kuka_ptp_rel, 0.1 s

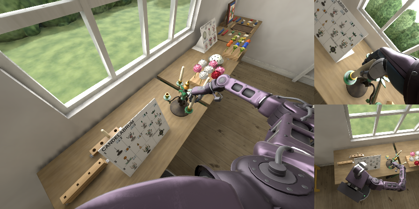R joints 49 65 -66 79 113 -51 -62, 482 -308 285, -2 6 -100, 55 84 4, 13, tips 12 25 105, 19 51 106, 3 50 105, -8 34 56, -18 33 50. Torso joints 922. Base. Camera 121 -17 832, 56 -11 -82, -19 -98 0

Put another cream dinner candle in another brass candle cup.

PTP_REL {A1 0.27, A2 0.32, A3 0.05, A4 0.49, A5 -0.12, A6 -0.21, A7 0.46}
GRIP(0.2)
SET_thumb({thumb_x 0.9, thumb_y -1.4, thumb_z 0.1})
SET_index({index_x 0.5, index_y 3.9, index_z 1.0})
SET_middle({middle_x -0.1, middle_y 3.9, middle_z 1.5})
